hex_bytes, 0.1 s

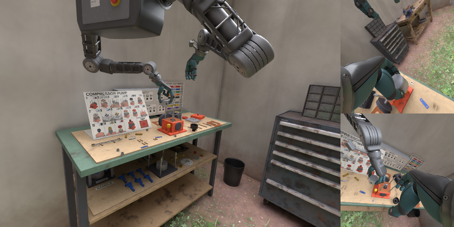R 118 21 964, -1 100 0, -33 0 94, 60, tips 15 9 124, 21 84 126, 4 85 125, -12 85 122. L -21 179 1032, -1 100 -2, -98 -1 -20, 40, tips 15 -19 124, 24 -74 125, 6 -74 125, -10 -43 56. Base. Camera 425, 2 24 97, 100 -6 0

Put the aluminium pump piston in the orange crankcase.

80080080080080080060580080080080080080080080080080080080074275778F802807747BC4800800800800800800800800800800800800800800800
